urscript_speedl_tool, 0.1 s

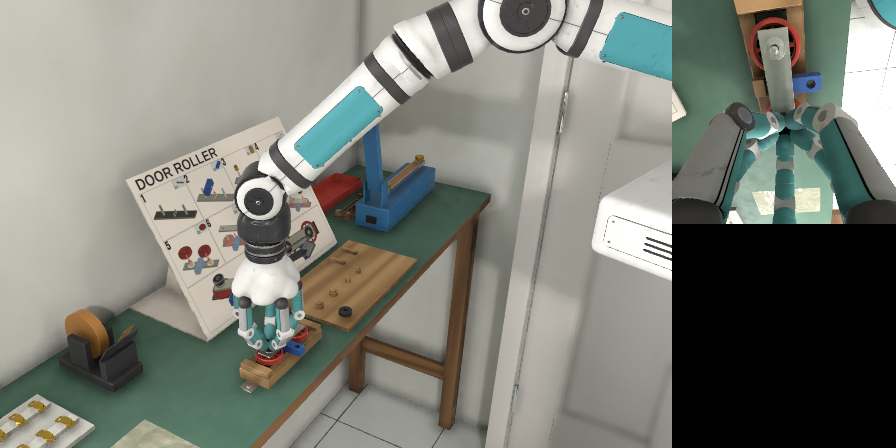R -100 612 834, 0 100 0, -3 0 -100, 10, tips 0 -12 144, 13 -4 145, 9 11 144, -7 12 145, -13 -4 145. Camera 665, 0 44 90, 100 -1 0

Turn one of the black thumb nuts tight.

speedl(in_tool([-0.004, 0.001, 0.001, 0.01, 0.01, 1.95]), a=5)
rq_move(255)
set_thumb([0.000, 0.000, 0.000])
set_index([-0.020, 0.009, 0.001])
set_middle([-0.009, -0.010, 0.000])
set_ring([0.011, -0.010, 0.000])
set_little([0.011, 0.010, 0.001])
